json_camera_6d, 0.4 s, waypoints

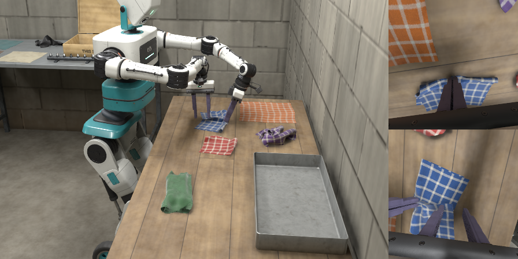R 38 -69 2210, 7 91 41, -99 2 12, 50. L 154 -50 2202, -34 84 41, -10 40 -91, 2. Base. Camera 876, 0 -91 -41
{"right": {"position": [0.038, -0.069, 2.210], "rotation": [-0.103, 0.410, -0.906, -0.992, 0.018, 0.121], "gripper": 0.050}, "left": {"position": [0.154, -0.050, 2.202], "rotation": [0.934, 0.353, 0.051, -0.104, 0.404, -0.909], "gripper": 0.002}, "base": [0.000, 0.000, 0.000]}

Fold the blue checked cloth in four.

{"right": {"position": [0.045, -0.052, 2.218], "rotation": [-0.103, 0.410, -0.906, -0.992, 0.020, 0.122], "gripper": 0.050}, "left": {"position": [0.154, -0.050, 2.202], "rotation": [0.934, 0.353, 0.051, -0.103, 0.404, -0.909], "gripper": 0.000}, "base": [0.000, 0.000, 0.000]}
